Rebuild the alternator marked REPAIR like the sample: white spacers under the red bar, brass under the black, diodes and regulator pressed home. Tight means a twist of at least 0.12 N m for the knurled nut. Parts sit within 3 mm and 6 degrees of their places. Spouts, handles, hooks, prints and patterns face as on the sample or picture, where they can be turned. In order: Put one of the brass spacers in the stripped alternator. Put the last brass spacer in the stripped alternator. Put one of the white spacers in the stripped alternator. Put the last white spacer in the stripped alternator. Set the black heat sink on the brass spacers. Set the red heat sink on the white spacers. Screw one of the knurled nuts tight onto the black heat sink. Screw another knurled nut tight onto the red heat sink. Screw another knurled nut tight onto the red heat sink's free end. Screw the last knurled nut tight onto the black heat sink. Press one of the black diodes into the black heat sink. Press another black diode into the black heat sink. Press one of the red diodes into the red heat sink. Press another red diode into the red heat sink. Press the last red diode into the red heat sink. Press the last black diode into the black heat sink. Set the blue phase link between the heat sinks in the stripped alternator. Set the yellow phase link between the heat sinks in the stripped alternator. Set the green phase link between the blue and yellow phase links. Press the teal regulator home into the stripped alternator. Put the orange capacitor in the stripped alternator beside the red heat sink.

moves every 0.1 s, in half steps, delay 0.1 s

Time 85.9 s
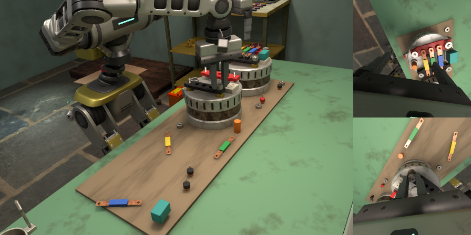C531 R521588435500600501400500494019e452520421 L547578517500600500540500408110e539533588

R501498498500602500500
R501498498500602500500
R501498498500602500500
R500498497500596500500
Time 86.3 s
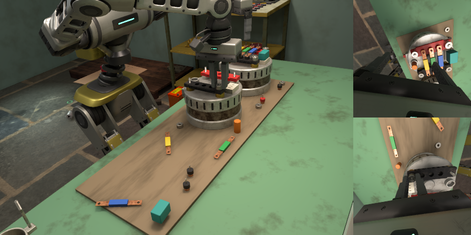C531 R521588435500600500424500565019e452517424 L547578517500600500540500408110e539533588

R500498497500560500500
R498498499500522500500
hold
hold
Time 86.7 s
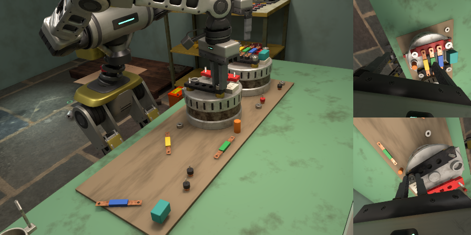C531 R521588435501600500444500583019e452515425 L547578517500600500540500408110e539533588

R498498499500500500510
R498498499500500500507
R500500500500492500500
R502502501500456500500
